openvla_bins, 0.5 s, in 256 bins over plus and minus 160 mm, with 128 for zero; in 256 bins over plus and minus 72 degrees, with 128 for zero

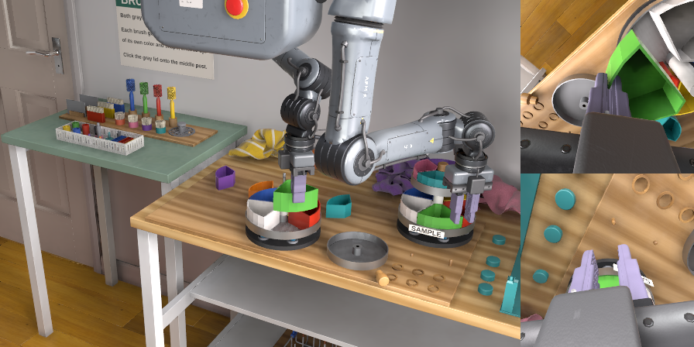R 461 98 1471, -1 91 41, -98 7 -18, 24. L 88 54 1505, 0 91 40, -19 -40 90, 2. Base. Camera 830, 1 -91 -41

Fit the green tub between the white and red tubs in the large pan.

128 128 128 128 128 128 66 115 164 147 128 137 132 1 128 128 128
